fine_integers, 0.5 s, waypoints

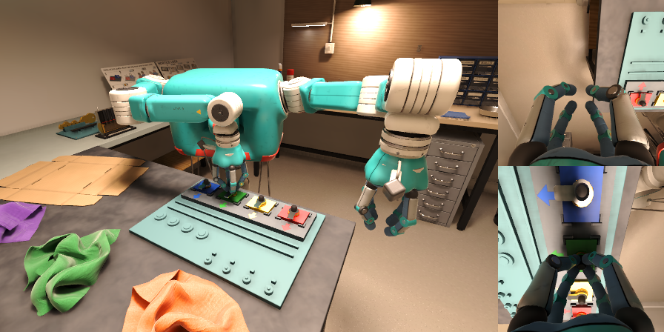R 396 125 857, 0 0 -100, -47 88 0, 10, tips 0 -10 123, 11 0 123, 0 13 122, -12 0 123. L 584 447 944, 1 -1 -100, 47 -88 2, 24, tips 0 19 123, 19 0 123, 0 -18 124, -19 0 123. Base. Camera 954 319 1221, -86 -22 -46, -23 97 -3
39558,12477,85737,7566,-30475,-35,1026,0,-1045,12269,1143,0,12294,0,1321,12241,-1190,0,12281,58360,44683,94422,30338,7494,163,2371,0,1887,12283,1860,0,12335,0,-1824,12353,-1862,0,12336,0,0,0

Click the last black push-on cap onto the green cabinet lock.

39558,12439,85898,7567,-30475,-34,1994,0,-1602,12308,1711,0,12327,0,1895,12283,-1752,0,12319,58361,44683,94421,30337,7494,161,2370,0,1945,12294,1847,0,12338,0,-1860,12311,-1850,0,12339,-12,0,2
